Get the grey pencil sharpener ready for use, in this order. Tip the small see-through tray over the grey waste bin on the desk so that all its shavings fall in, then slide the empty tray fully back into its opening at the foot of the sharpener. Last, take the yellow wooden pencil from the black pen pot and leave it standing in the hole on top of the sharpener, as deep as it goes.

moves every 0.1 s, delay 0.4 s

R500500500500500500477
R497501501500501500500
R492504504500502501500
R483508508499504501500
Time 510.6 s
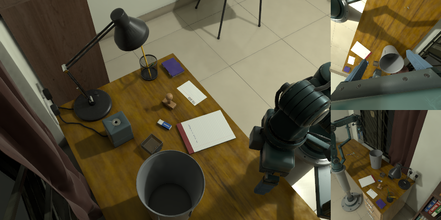C557 R544643307500600500478500403110

R474512513499507502500
R465517519498509503500
R458521524498511504500
R456524527499511503500
R456525530499511503500
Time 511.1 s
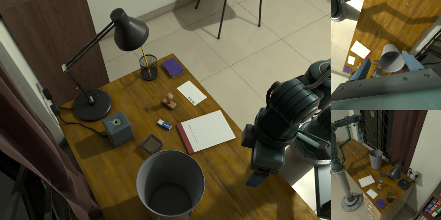C557 R539645309499600499474499404087

R457525532499511504500
R460526533499511505500
R461528534500510504500
R464529535500509504500
R466530536501509504500
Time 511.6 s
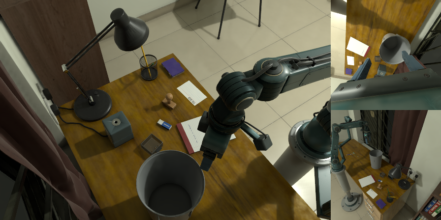C557 R518656322493600497457495410087

R468531536501509504500
R470532536502508504500
R471534537502507504500
R474536537502507504500
R475538537502506503500
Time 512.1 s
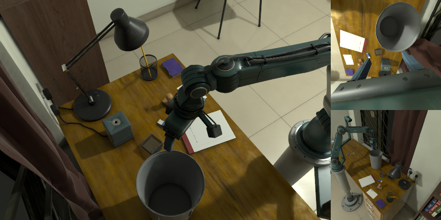C557 R500670339486599499442491419087

R477540535503505503500
R479541534503505503500
R482543532504504503500
R484546531504504503500
R486549527504503502500
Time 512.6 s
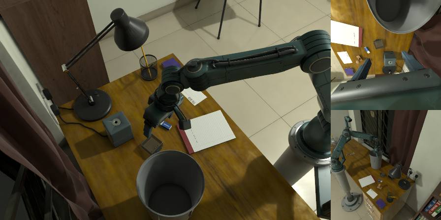C557 R486689358481598504434490426087

R488551524504501502500
R490552520505500502500
R492553516505499502500
R495555511505498501500
R497556506506497501500
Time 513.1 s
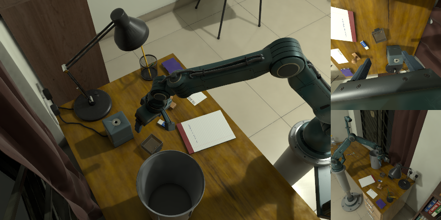C557 R477712373478597511429492430087

R499553502506496500500
R500546498505495500500
R501535498503496501500
R502524497502497501500
R501513498
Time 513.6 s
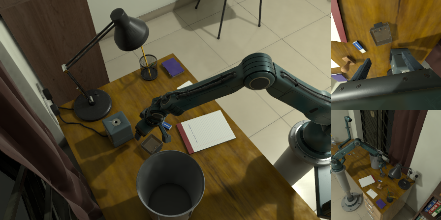C557 R474742379475595520432498426087

hold
hold
hold
R501504499
R502510499500501500500
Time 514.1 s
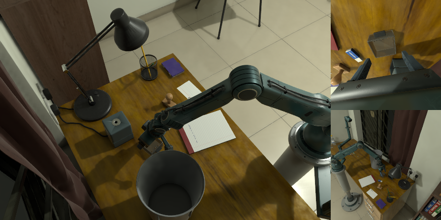C557 R475753378474594522435500424087

R503516499
R503519500500502500500
R502516500
R500510500
R500504500
hold
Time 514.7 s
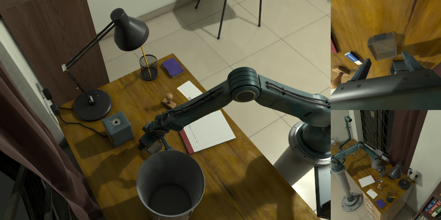C557 R475757378474594522435500424087

hold
hold
R500500500500500500470
hold
hold
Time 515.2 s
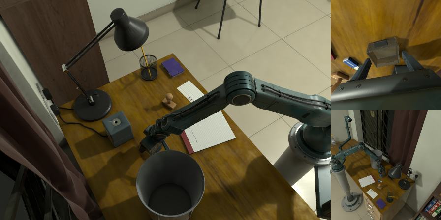C557 R476761378474594522434500425087

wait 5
R500498500
R500496500
R500495500500496500500
R499497499500490500500
R499499499500486500500
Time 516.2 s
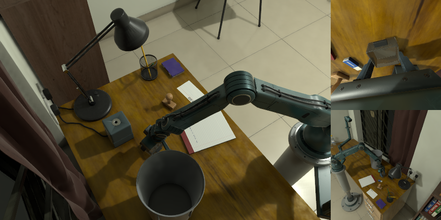C557 R476761378474594522434500425066

R499500499500484500500
R500500499500483500500
R499500499500483500500
R499501499500487500500
R500504500
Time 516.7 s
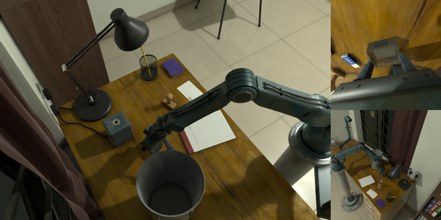C557 R475760378472594519443500418066

R500505500
hold
hold
hold
R501500500500500500519
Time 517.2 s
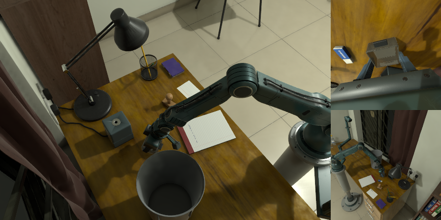C557 R475760377468594512463500407066

hold
R500500500
hold
hold
hold
R504500499501500501500
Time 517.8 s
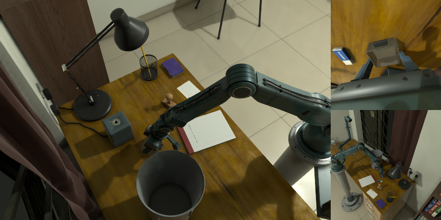C557 R475761377468594512463500407084

R512499496502500503500
R523498491503499507500
R535497488504500512500
R538497487505500512500
R531497489504500510500
R519498493502500506500
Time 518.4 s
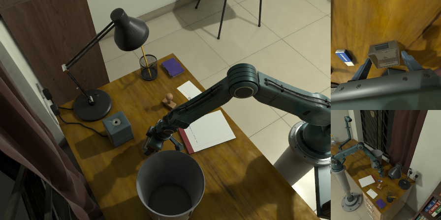C557 R478761376465593514463500407085

R508499497501500503500
R502500499
hold
hold
R497501501500500500463
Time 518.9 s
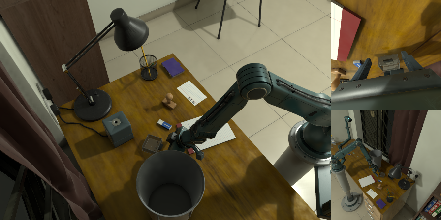C557 R492760371451585519464500407085

R494502501
R492503502
R491504502500501500500
R493504502
R496503501
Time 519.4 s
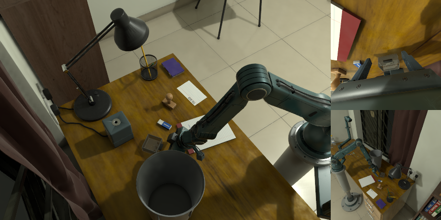C557 R492760371450585519464500407085

hold
R499500500
hold
hold
hold
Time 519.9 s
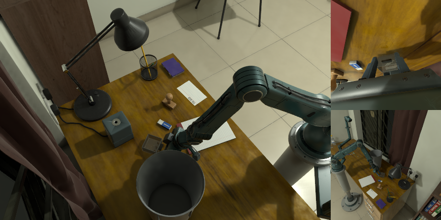C557 R489762372451585520463500407048

R500500500500500500460
R500500500500500500460
R500500500500500500460
hold
R500500500500500500460
R500500500500500500473
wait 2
R500498500
R500494500
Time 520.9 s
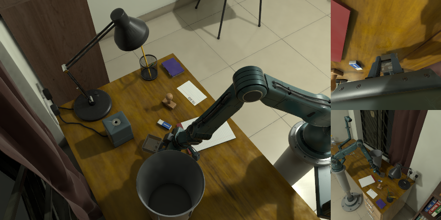C557 R489762372451585520463500407027

R501485500
R502475500499500503500
R503464498497501506500
R505455497495502510500
R506448495494502514500
R507446493493502516500
R507447490492501518500
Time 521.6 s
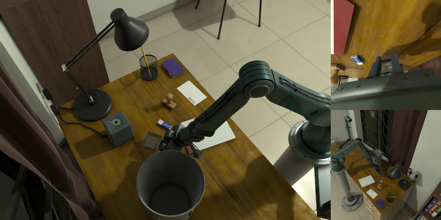C557 R489754372448584519463498407027

R508448487492500519500
R507451484492499519500
R506452480492498518500
R504454477492497518500
R503456474493496518500
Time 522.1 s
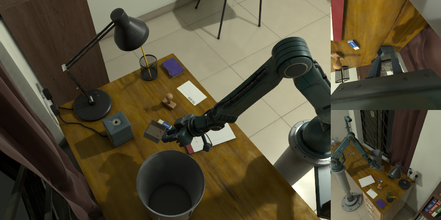C557 R492728368429569511464477410027

R501458471493495519500
R500460469493494518500
R499462465493493518500
R498464462494492518500
R497466459494491518500
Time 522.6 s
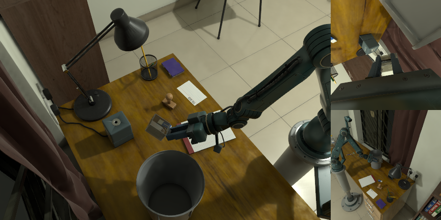C557 R495705357410544500478456413027

R496468456495490517500
R496471452495490517500
R497474448495489517500
R499478449495490516500
R499482453496490514500
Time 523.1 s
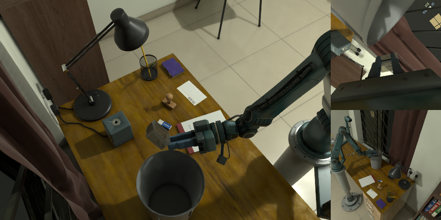C557 R494686339402514484505444418027

R500487460497492511500
R500491472498494508500
R501495484
R501498493
R500500498
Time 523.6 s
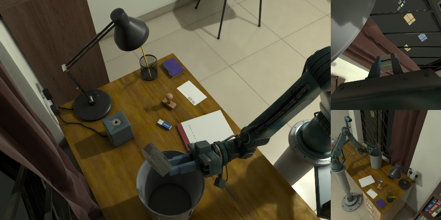C557 R493675315406486468534443425027

hold
hold
R500500500486497495500
R500500500472494490500
R500500500461492485500
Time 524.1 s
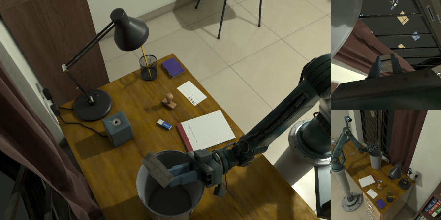C557 R493673309408481464540444427027

R500500499457491483500
R500500500455490483500
R500500500454490483500
R501500499453490482500
R500499500453489482500
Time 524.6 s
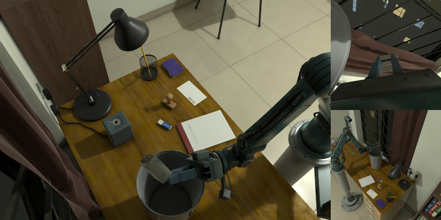C557 R493673309408481465533415459027

R500500500454490483500
R500500500454490483500
R500500500453490483500
R500499500454489483500
R500500500456490484500
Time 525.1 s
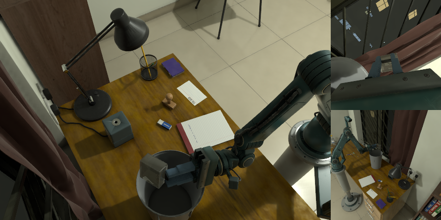C557 R493673309408481465504408539027

R500500500470493489500
R500500500486496495500
hold
hold
hold
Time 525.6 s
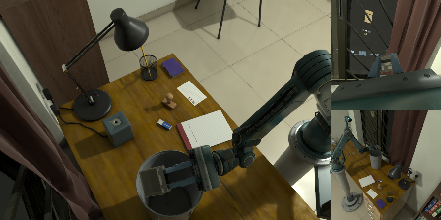C557 R493673309408481465473465590027

hold
hold
hold
R500501501515502507500
R500501501531505513500
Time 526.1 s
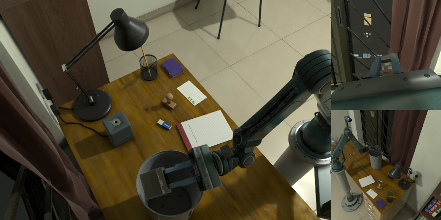C557 R493673309408482465471471591027

R500500500541507516500
R500500502544509517500
R500500502546509518500
R500500501547510518500
R500500500546510518500
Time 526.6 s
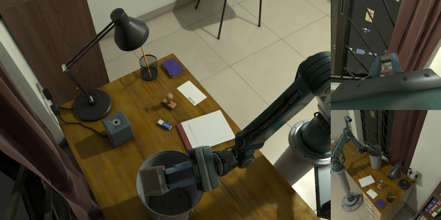C557 R493673309408481465480445581027

R499500501546510518500
R500501500546510518500
R500500500546510518500
R500500500547510518500
R500500500543510517500
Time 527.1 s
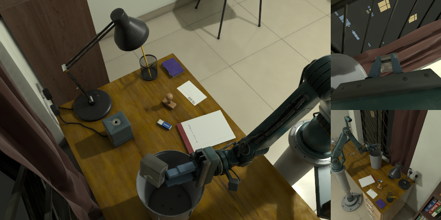C557 R493673309409481464514402516027

R500500500538509515500
R500501504527507510500
R499501510515506503500
R499504522507506497500
R499507534506507493500
